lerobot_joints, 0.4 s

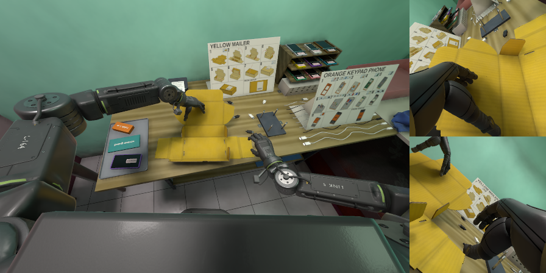R joints 34 71 -90 131 -52 -55 110, 418 -199 89, 61 14 -78, 75 20 63, 38, tips 13 14 104, 18 65 105, 3 65 105, -10 66 102, -23 68 92. L joints 79 35 -96 88 86 -40 -7, 561 56 115, 0 -2 -100, -51 86 -1, 81, tips 13 10 103, 18 -89 104, 3 -90 106, -10 -90 102, -23 -87 86. Torso joints 752. Base. Head 1 57. Camera 123 0 608, 54 1 -84, 1 -100 0
{"right_j1.pos": 34.2, "right_j2.pos": 71.5, "right_j3.pos": -89.8, "right_j4.pos": 130.9, "right_j5.pos": -51.7, "right_j6.pos": -55.0, "right_j7.pos": 109.7, "right_grip.pos": 47, "right_thumb_x.pos": 12.5, "right_thumb_y.pos": 14.2, "right_thumb_z.pos": 104.4, "right_index_x.pos": 18.0, "right_index_y.pos": 64.5, "right_index_z.pos": 105.2, "right_middle_x.pos": 3.5, "right_middle_y.pos": 64.9, "right_middle_z.pos": 105.0, "right_ring_x.pos": -10.3, "right_ring_y.pos": 66.1, "right_ring_z.pos": 102.3, "right_little_x.pos": -23.3, "right_little_y.pos": 67.8, "right_little_z.pos": 91.7, "left_j1.pos": 79.2, "left_j2.pos": 35.2, "left_j3.pos": -96.2, "left_j4.pos": 88.4, "left_j5.pos": 86.1, "left_j6.pos": -39.9, "left_j7.pos": -7.0, "left_grip.pos": 100, "left_thumb_x.pos": 13.2, "left_thumb_y.pos": 10.5, "left_thumb_z.pos": 103.3, "left_index_x.pos": 18.0, "left_index_y.pos": -88.8, "left_index_z.pos": 104.4, "left_middle_x.pos": 3.2, "left_middle_y.pos": -89.6, "left_middle_z.pos": 105.6, "left_ring_x.pos": -10.3, "left_ring_y.pos": -90.2, "left_ring_z.pos": 102.3, "left_little_x.pos": -23.5, "left_little_y.pos": -87.1, "left_little_z.pos": 86.2, "t1.pos": 751.6, "forward.pos": 0.0, "left.pos": 0.0, "turn_left.pos": 0.0, "pan.pos": 0.8, "tilt.pos": 57.1}

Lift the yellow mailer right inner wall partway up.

{"right_j1.pos": 25.4, "right_j2.pos": 64.6, "right_j3.pos": -94.7, "right_j4.pos": 115.5, "right_j5.pos": -80.1, "right_j6.pos": -67.1, "right_j7.pos": 129.8, "right_grip.pos": 49, "right_thumb_x.pos": 12.1, "right_thumb_y.pos": 12.9, "right_thumb_z.pos": 104.3, "right_index_x.pos": 18.0, "right_index_y.pos": 65.4, "right_index_z.pos": 105.2, "right_middle_x.pos": 3.5, "right_middle_y.pos": 65.2, "right_middle_z.pos": 104.9, "right_ring_x.pos": -10.4, "right_ring_y.pos": 66.5, "right_ring_z.pos": 102.3, "right_little_x.pos": -23.2, "right_little_y.pos": 67.6, "right_little_z.pos": 91.7, "left_j1.pos": 75.3, "left_j2.pos": 30.5, "left_j3.pos": -95.0, "left_j4.pos": 77.4, "left_j5.pos": 89.8, "left_j6.pos": -38.1, "left_j7.pos": -15.4, "left_grip.pos": 100, "left_thumb_x.pos": 13.2, "left_thumb_y.pos": 10.5, "left_thumb_z.pos": 103.5, "left_index_x.pos": 17.9, "left_index_y.pos": -88.8, "left_index_z.pos": 104.5, "left_middle_x.pos": 3.2, "left_middle_y.pos": -89.6, "left_middle_z.pos": 105.5, "left_ring_x.pos": -10.3, "left_ring_y.pos": -90.3, "left_ring_z.pos": 102.3, "left_little_x.pos": -23.6, "left_little_y.pos": -88.2, "left_little_z.pos": 85.5, "t1.pos": 750.3, "forward.pos": 0.0, "left.pos": 0.0, "turn_left.pos": 0.0, "pan.pos": 0.7, "tilt.pos": 57.1}
